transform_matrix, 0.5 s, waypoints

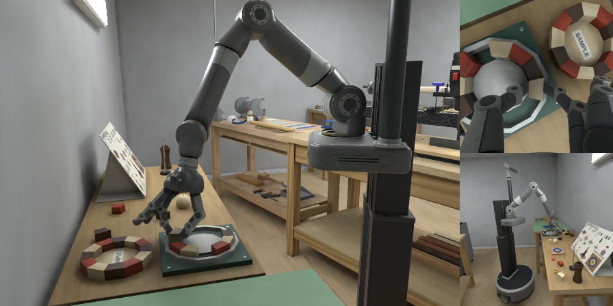R 522 341 935, 10 35 -93, 100 -6 8, 26, tips 0 -27 176, 30 113 167, 0 23 178, -30 113 165. Base. Camera 156 1220 1366, 22 -95 -22, -97 -22 -2
matrix: 0.024 0.995 0.097 0.522 0.934 -0.057 0.352 0.341 0.356 0.082 -0.931 0.935; gripper: 0.026; thumb: 0.000 -0.027 0.176; index: 0.030 0.113 0.167; middle: 0.000 0.023 0.178; ring: -0.030 0.113 0.165
base: 0.000 0.000 0.000

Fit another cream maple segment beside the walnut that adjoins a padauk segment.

matrix: 0.032 0.994 0.100 0.520 0.934 -0.065 0.353 0.340 0.357 0.083 -0.930 0.929; gripper: 0.012; thumb: 0.000 -0.025 0.176; index: 0.030 0.118 0.162; middle: 0.000 0.018 0.177
